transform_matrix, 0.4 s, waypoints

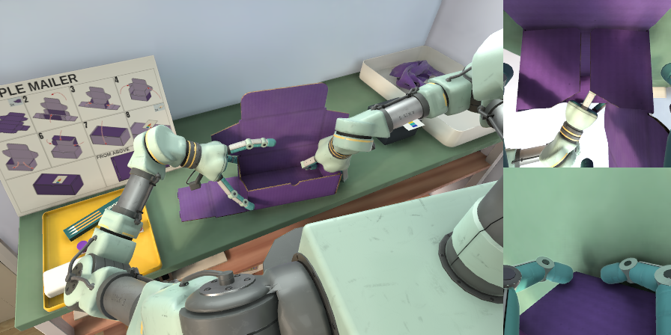R 503 -123 12, 47 -5 -88, -74 52 -43, 34, tips 0 -25 133, 21 12 133, -22 13 133. L 472 87 83, -2 -86 -50, 87 23 -44, 142, tips 0 91 141, 79 -45 142, -78 -45 142. Base. Camera -54 230 665, 67 -18 -73, -26 -97 0
right matrix: -0.482 -0.739 0.470 0.503 -0.852 0.521 -0.055 -0.123 -0.204 -0.427 -0.881 0.012; gripper: 0.034; thumb: 0.000 -0.025 0.133; index: 0.021 0.012 0.133; middle: -0.022 0.013 0.133
left matrix: -0.495 0.868 -0.019 0.472 0.444 0.234 -0.865 0.087 -0.747 -0.437 -0.501 0.083; gripper: 0.142; thumb: 0.000 0.091 0.141; index: 0.079 -0.045 0.142; middle: -0.078 -0.045 0.142
base: 0.000 0.000 0.000

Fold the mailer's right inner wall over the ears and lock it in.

right matrix: -0.473 -0.737 0.483 0.502 -0.857 0.513 -0.056 -0.125 -0.207 -0.440 -0.874 0.019; gripper: 0.036; thumb: 0.000 -0.025 0.132; index: 0.024 0.015 0.134
left matrix: -0.495 0.868 -0.019 0.472 0.444 0.234 -0.865 0.087 -0.746 -0.437 -0.502 0.083
